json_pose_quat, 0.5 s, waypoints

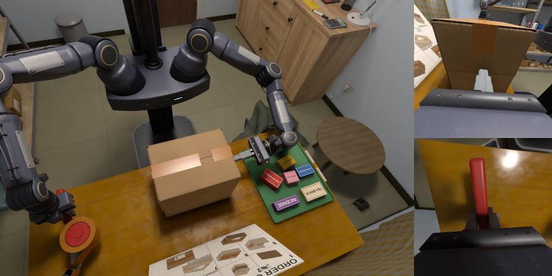R 529 -441 92, 2 1 -100, -17 98 1, 22. L 525 199 131, -4 -98 -21, -100 4 0, 0. Base. Camera 838 -96 918, -47 23 -85, 34 94 7
{"right": {"position": [0.529, -0.441, 0.092], "rotation": [0.012, -0.088, 0.996, 0.006], "gripper": 0.022}, "left": {"position": [0.525, 0.199, 0.131], "rotation": [0.454, 0.539, -0.559, 0.437], "gripper": 0.000}, "base": [0.000, 0.000, 0.000]}

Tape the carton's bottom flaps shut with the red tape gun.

{"right": {"position": [0.608, -0.362, 0.148], "rotation": [0.181, -0.032, 0.979, 0.088], "gripper": 0.000}}
